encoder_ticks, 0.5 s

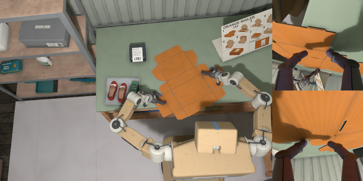R joints 78 23 -79 70 -45 -23 16, 627 -121 801, 60 33 -73, -31 94 16, 52, tips 0 -35 146, 0 33 147. L joints 69 56 -68 99 -61 10 -16, 438 222 801, 17 -61 -77, 84 49 -20, 46, tips 0 29 145, 0 -33 147. Torso joints 387. Base. Camera -107 270 2620, 32 7 -94, -5 -99 -9
2933,2304,1150,2842,1539,1790,2225,52,0,-35,146,0,33,147,2836,2683,1273,3171,1355,2159,1868,46,0,29,145,0,-33,147,387,0,0,2048

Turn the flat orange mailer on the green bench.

2910,2490,1165,3032,1497,1948,2112,52,0,-35,146,0,33,147,2847,2656,1267,3132,1348,2161,1858,56,0,39,147,0,-33,147,387,0,0,2048
